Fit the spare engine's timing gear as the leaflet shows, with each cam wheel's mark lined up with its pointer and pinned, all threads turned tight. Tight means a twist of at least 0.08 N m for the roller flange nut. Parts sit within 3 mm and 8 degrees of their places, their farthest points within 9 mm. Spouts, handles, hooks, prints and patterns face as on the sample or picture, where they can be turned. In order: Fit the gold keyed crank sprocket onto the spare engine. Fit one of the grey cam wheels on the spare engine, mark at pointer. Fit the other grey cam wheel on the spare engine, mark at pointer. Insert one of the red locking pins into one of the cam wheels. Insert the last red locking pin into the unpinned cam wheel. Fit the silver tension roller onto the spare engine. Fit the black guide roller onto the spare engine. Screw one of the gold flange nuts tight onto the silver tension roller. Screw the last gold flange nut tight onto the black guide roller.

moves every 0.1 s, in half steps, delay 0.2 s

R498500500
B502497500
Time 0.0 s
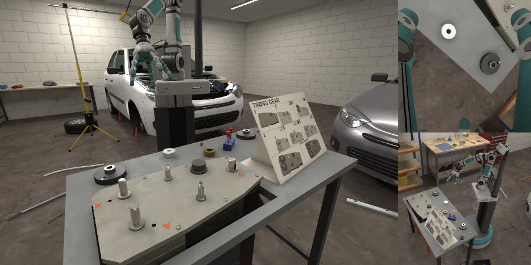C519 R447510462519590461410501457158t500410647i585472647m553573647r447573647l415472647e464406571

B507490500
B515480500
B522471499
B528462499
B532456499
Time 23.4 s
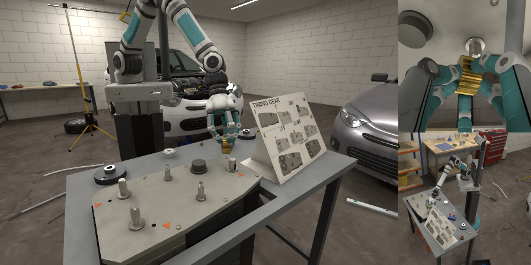C519 R520558394510594468581473448030t500484645i525492645m513518647r482525646l485495644e456431464

R476504453528496479500
R475508457521498471500
R477510461515498464500
R480512466509498461500t501515492l515515489
R479512470507498461500
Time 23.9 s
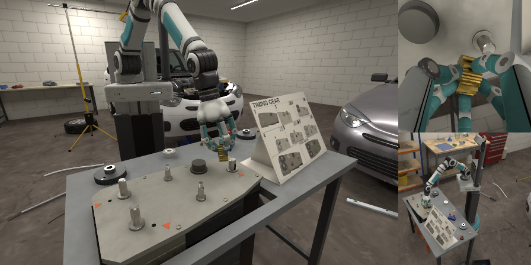C519 R515560383527596493578474443031t500484645i525492645m513518647r482525646l485495645e449437451

R481512470505500460500
R481514470503500460500
R482518474503500462500t501515491i475513484m480472476r520474480
R484524477502500466500
R489528484503500474500t501514492l514515489
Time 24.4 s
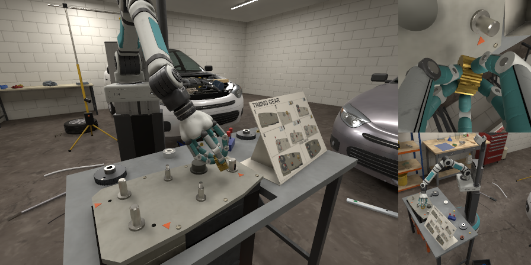C519 R511564374559580499565451441031t500484646i525492645m513518647r482525647l485495645e441444440

R493532493501500486500
R496530501
R498522502
R498510502
Rt501513492i476514483m479472475l513515489
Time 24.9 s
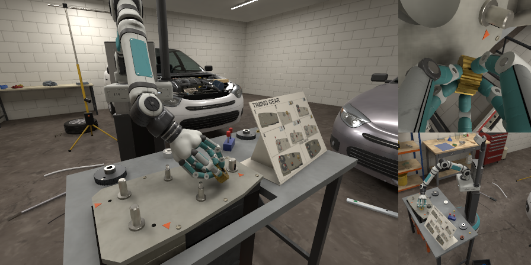C519 R510572371571570500557443441031t500484646i525492645m513518647r482525646l485495645e439452435

Rt501513493i476514484l513515490
hold
hold
R498500502t501507497i487507493m489484490r511486492l507506496
Rt500500499i499500500m500499500r501500500l501500500
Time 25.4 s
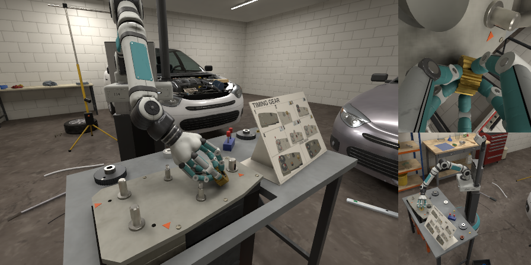C519 R510573371571571500557443441031t500484646i525492645m513518647r481525647l484495645e439453434

Rt500499500i501500500m501500500r500501500l499500500
Ri501499500m500500499r499501500
R500498502t500499500i501499500m500500499r499501500l499500499
Ri501499500r499501500l499500500
Rt500494500i505498500m503503500r497504500l494499500
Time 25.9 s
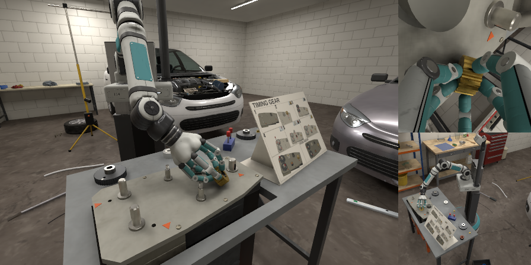C519 R510574371571570500557443441034t500482646i527492645m514521648r481526647l483494646e439453434

Rt500486500i509497501m506507499r495507500l486497501
Rt500484500i511496501m507508499r494508500l482495500
Rt500490500i507497501m504505499r496505500l484496500
Rt500496501r499502500l488497500
Ri500500501
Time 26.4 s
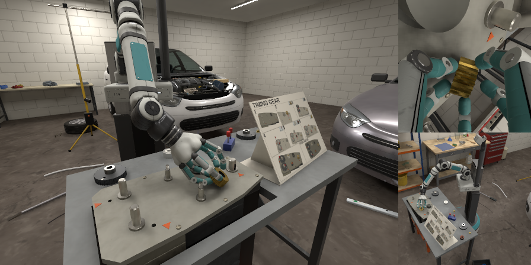C519 R510574371571571500557443441052t500470646i534489646m519526647r477532647l472490646e439453434

Ri499501500r501498500l498501500
Ri498501500r502498500l502502500
Ri497501500r502497500l504503500
Ri497501500l506503500
Ri497501500r502497500l507503500
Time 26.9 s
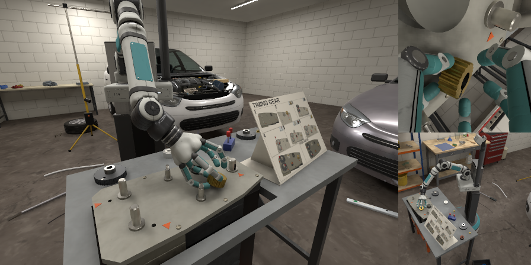C519 R510574371571571500557443441057t500466647i536488647m520528647r476533647l460487647e439453434

Rl507503499
Rt500497500i501499500m502502500r499500500l504501499
Ri502499500r500501500l502501499
Rm501502500r501500500
Rr501499500
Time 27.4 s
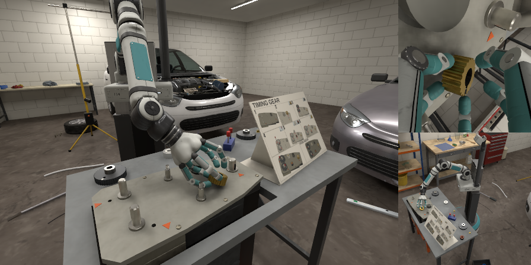C519 R510574371571571500557443441056t500464647i534489647m521529647r478530647l465489647e439453434

Rt500498500i502499500m501502500r499501500l499500499
Rr499501500
hold
Ri501500500
Rt500498500i503500500m502502500r498502500l499499500
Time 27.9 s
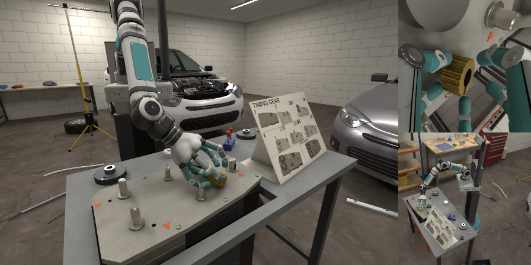C519 R510574371571571500557443441061t500461647i536488647m522531647r478531647l463488646e439453434

R498496502l499499500
Rl499500500
hold
Rt500498500i502499500m501502500r499502500l498500500
hold
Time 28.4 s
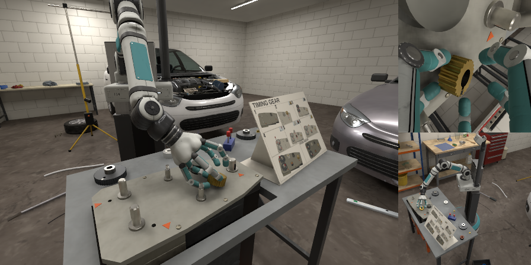C519 R510574371571571500557443441066t500459647i539488647m524533647r476533647l460487647e439453434

hold
hold
Rt500497500i502499500m501502500r499502500l498500500
hold
hold
hold
Rt500498500i502499500m502502500r498502500l498499500
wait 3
Rt500498500i503499500m501502500r499502500l498499500
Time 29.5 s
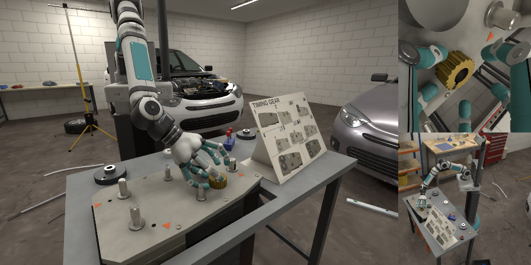C519 R510574371571571500557443441077t500453647i544486647m527538647r473538647l456486647e439453434

R498496502
hold
hold
Rt500499500i501500500m501501500r499501500l498499500
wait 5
R498486502500500502500
R498474502501500506500
R504470503500500520500
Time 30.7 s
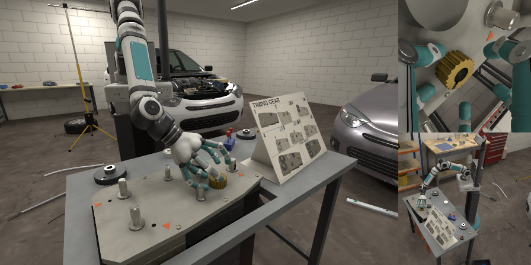C519 R510573371571571500557443441083t500451647i547485647m529540647r471540647l452484647e439452434

R508474501501500537500t500501500i499500500r500499500
R510482500502500547500t500503500i497501500m498497500r502497500l504501500
R508494499501502549500t500505499i494502499m497495499r503495499l505502499
R510500500499502549500t500502500i499500500m499499500r501499500l501501500
R510504500501502551500t500501500i499500500m499499500r501499500l501500500
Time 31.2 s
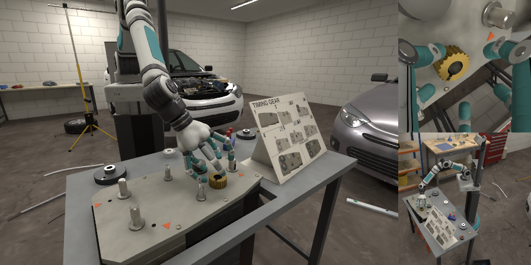C519 R511568371548588501570462440080t500452647i546485647m528539647r472539647l454485647e445448440

R508504499500502555500l501500500
R506504499500502547500l501500500
R504502499498502534500
R498500500498502520500
R498498502
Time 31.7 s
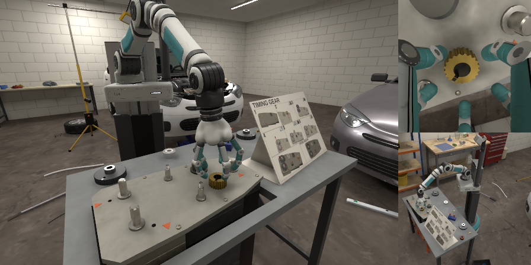C519 R513570370506600500579495439076t500454647i544486647m527537647r473537647l456485646e457458442

hold
hold
hold
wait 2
R497498504
hold
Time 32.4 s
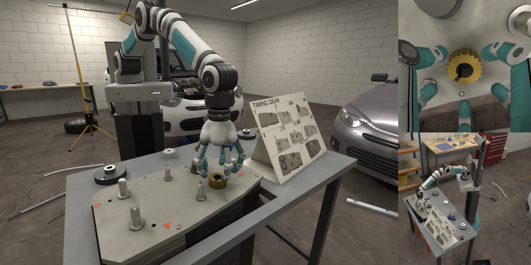C519 R513570370500600500579500438076t500454647i544486647m527537647r473537647l456485646e458459442

hold
R498508502t500502500i499501500m500499500r501499500
R497520504t500505500i496502500m498496500r503496500l504501500
R497528504t500505500i495502500m497496500
R500530502t500505500i495501500m497496500r503496500l504502500
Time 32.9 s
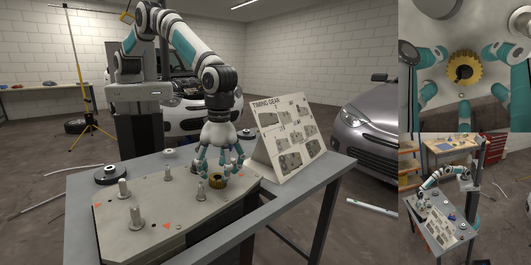C519 R513573370500600500579500438073t500456647i543486647m527536647r474536647l457486646e459460442

R500526502i496501500m497497500r502497500l504502500
R498516502t500503499i497501499r502497499l502501499
R498506502t500507498i491503497m494492497r506492497l509503498
Rt500499500i499500500m500499500r500499500l502500501
Rt500498501i501500501r499501501l500500501
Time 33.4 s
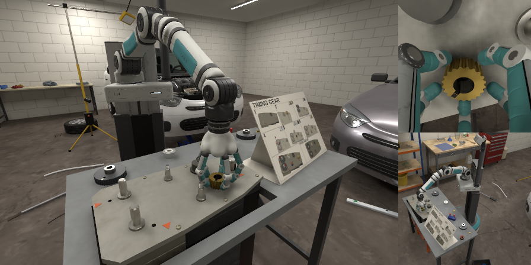C519 R513579370500600500579500438061t500462646i537488646m523532646r477531646l462488646e460463441

Rt500499501i502499501m501501501r499501501l498499501
Rt500504501i497501501m498497501r502497501l503501501
Rt500505500l504501500
Rt500505500i496501500m497497500r503497500l505502500
Rt500506500i495502500m497496500r503496500l505502500
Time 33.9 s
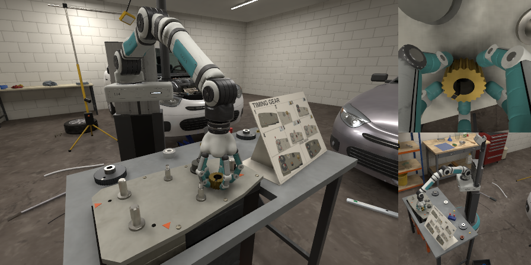C519 R513579370500600500579500438054t500465647i534489647m521528647r479528647l465489647e460464440

Rt500501500i495502500m497496500r501500500l505502500
Ri495502500m499500500l500500499
Rt500509496i491503496m494492496r506491496l510503496
Rt500523490i475508486m483477486r517476486l527509486
Rt500533481i461512472m475466472r526464471l541513472
Rt500535479i458513468m473463468r528462467l544514468
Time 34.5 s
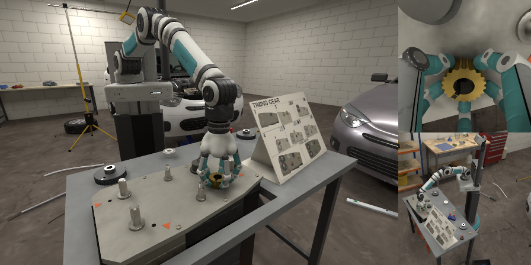C519 R513579370500600500579500438050t500467647i529490647m519526647r480527647l468490647e460464441

Ri459513469m473464468l544513468
hold
Rl543511469
Rt500533480
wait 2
R498494502
hold
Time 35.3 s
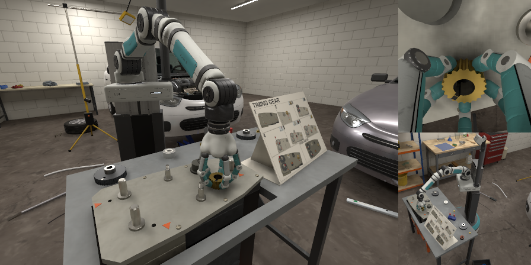C519 R513579370500600500579500438046t500470646i528491646m519524646r481526646l470491646e460464440

R496494501i460514470m472466469
hold
R498494502
hold
R498490502
R498480502
R501464506500492500500
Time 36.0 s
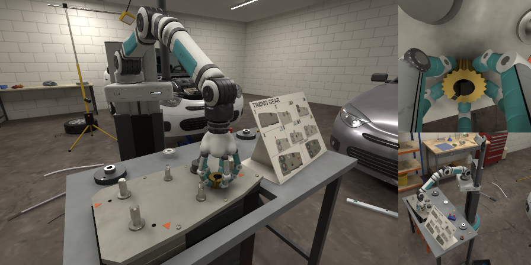C519 R513578370500600500579500438046t500470646i528491646m518525646r481526646l470491646e459463441

R509446518500480500500
R520438534500460500500
R531442550500438500500
R538450562500424500500m471466468r527462467l544511469
R539452566500420500500
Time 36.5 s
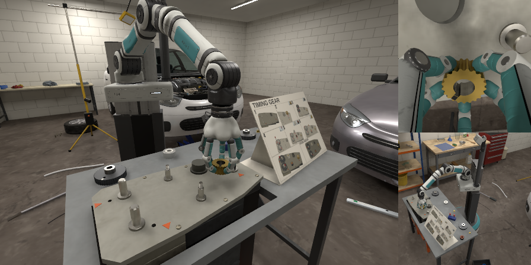C519 R517566377500600500593500464046t500470646i528491646m518525646r481526646l470491646e460454446

R536460561500426500500
R529476550500438500500
R520496534502456500500
R507510516502478500500
R501512506
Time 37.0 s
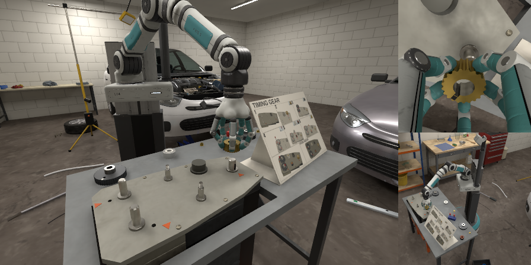C519 R526559390500600500598500521046t500470646i528492646m518525646r480526646l469491646e462447453

R497504504
R497498504
R498496502
hold
R498504502
R496516501498498498500
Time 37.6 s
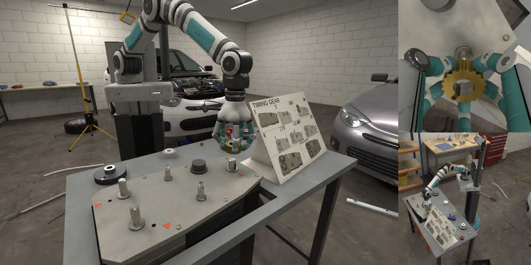C519 R527561391500600500596500527046t500470646i528492646m518525646r480526646l469491646e463448454

R495526503
R497528504
R500526502
R498522502
R496522501
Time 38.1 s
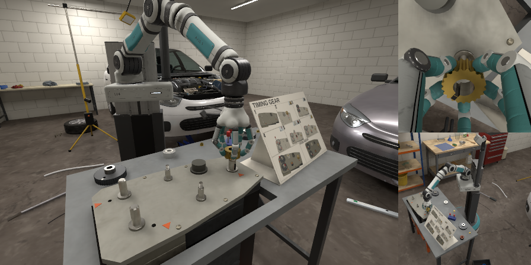C519 R527568391501600500596499528046t500470646i528492646m517525646r480526646l469491646e465451452

R498524502i460512470r529463466
R498532502
R498534502
R498530502
R497524504
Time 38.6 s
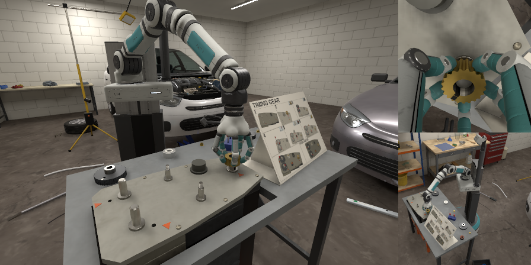C519 R527574391501600500596499528046t500470646i527491645m518525646r481526646l469491646e466454451

R495518503
hold
hold
R498500502
R498492502
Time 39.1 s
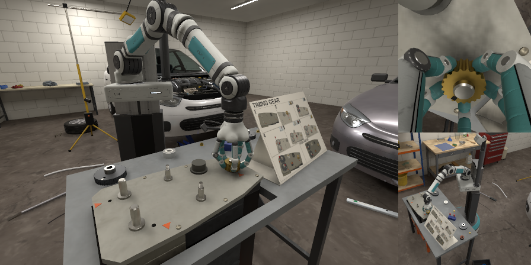C519 R527578391501600499596499528046t500470646i527491645m518525646r481526646l469491646e467456450

hold
R496492501
hold
R498492502
hold
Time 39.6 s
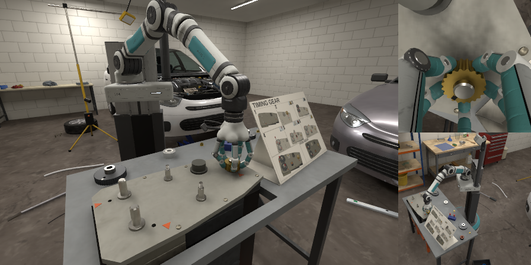C519 R527578391501600500596499528046t500470646i527491645m518525646r481526646l469491646e466456451

hold
R498494502t500518492i477507488m483481488r517479487l525507488
R498496502t500499500i499500500m500499500r500499500l501500500
Ri501500500m500501500r500500501l499500500
Rr500500499
Rt500500499m500500499r500500499
Ri500500499r500500499l500500499
Rt500496500i504498500m502503500r498503500l497498500
Rt500492500i509497500m505506500r496506500l493497500
Rt500492500m505507500
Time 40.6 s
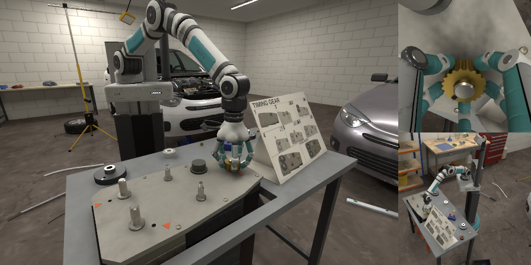C519 R527577391501600500596499528053t500466646i531490646m520527646r479529647l466490646e466456451

Rt500496500m503504500r499503500l497499500
hold
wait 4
R498500502
hold
hold
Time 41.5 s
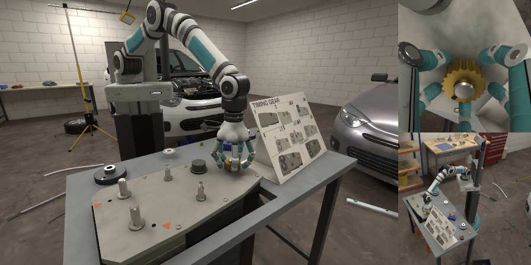C519 R527577391501600500596499528065t500460646i539488646m524533646r476533647l461488647e466456451

hold
R498484502
R497468504
R496444513496496497500
R491432527495488493500t500501500i499500500m499499500r501498500l502500500
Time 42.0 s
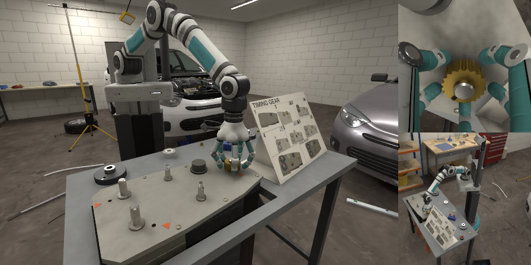C519 R527577391501600500596499528065t500460646i539488646m524533646r476533647l461488647e466456451

R486450552488478488500t500503500i496501500m498497500r502497500l504501500
R482478574483468483500t500507498i490503497m494491497r507490496l511503497
R481490592479460482500t500501500i499500500m499499500r501498500l501500500
R481492604475454483500t500502500i498501500m498498500r502497499l503501499
R485494615476448485500t500510497i487504496m492489496r508489496l513504495
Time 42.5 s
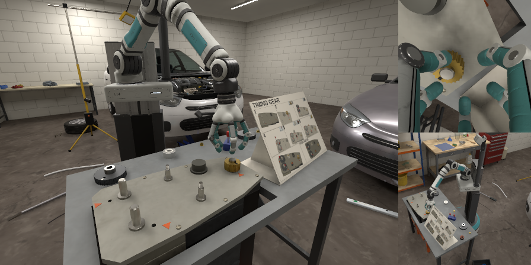C519 R525565404512599490588493546054t500464645i533489645m521528645r480528645l467489645e458434463

R492496621481444492500t500499501i501500501m501501501r499501501l499500501
R501496618486444499500r497504502l496499502
R509494618489442506500t500494502l491497503
R517494617491442506500
R526494615491442506500
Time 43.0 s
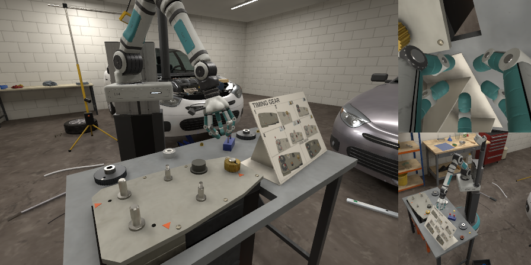C519 R524564434527595483555500584053t500464646i533489646m520528646r480527646l468490646e455422480

R532494612491440506500
R541492609491440504500
R548492606491442504500
R557494602491442504500
R561494599493442507500
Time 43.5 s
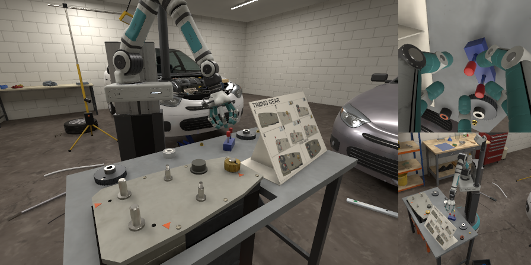C519 R533562465529595489502511599057t500463646i535489646m522530646r479530647l465489646e458421492

R568492594494444513500
R575494589494446519500
R583496582497446528500
R582506574499450530500
R570528562501458529500
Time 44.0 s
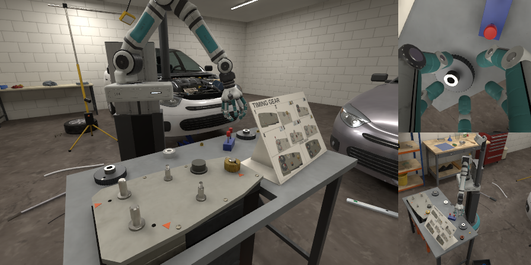C519 R551561491520598496449514585057t500463646i535489646m522530646r479530647l465489646e470429501

R551550544502470523500
R528566523502482513500
R510566510
R502550502
R500528500500500498500
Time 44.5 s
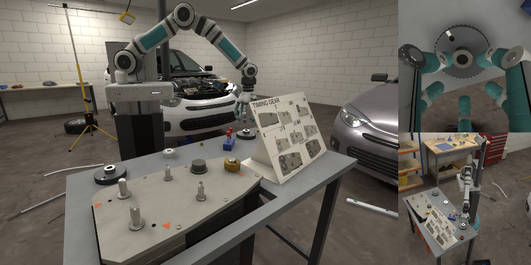C519 R565571503500600499425500567057t500463646i535489646m522530646r479530647l465488646e484446505

R498512498
hold
hold
hold
hold
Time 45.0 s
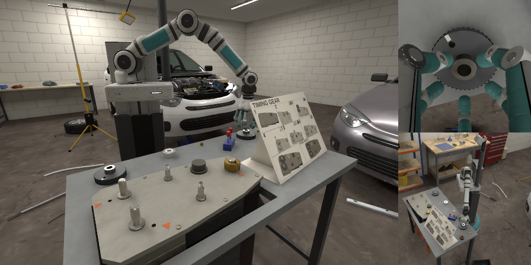C519 R566579503500600500425500566057t500463646i535489646m522530646r479530647l465488646e487451505

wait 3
R498508500t500502500i498500500m498498500r502497500l502501500
R498518500t500504500i496501500m497496500r503496500l504501500
R498526500t500504500
R498528500t500500501i499500500m500499500r501499499l501500500
R498526500t500506498i491503497m494492497r506492496l509503497
R498518500t500501500i499500500m499499500r500499500l501500500
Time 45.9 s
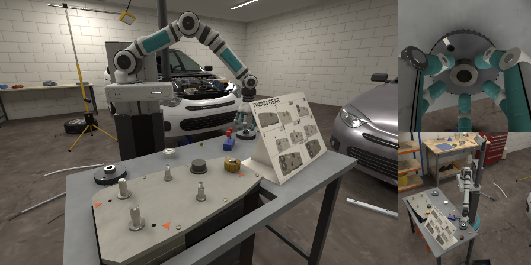C519 R566584503500600500425500566049t500467646i532490646m519526647r481526647l468489646e488453505

Rt500503499i497501499m498497499r502497499l503501499
Rt500507498i491503497m494493497r505493497l509503497
Rt500500501i501500501m500500501r500501501l499500501
Rt500502501i499500502m499499502r501499502l501501502
Rt500501501i505499502m503504502r497504502l495499502
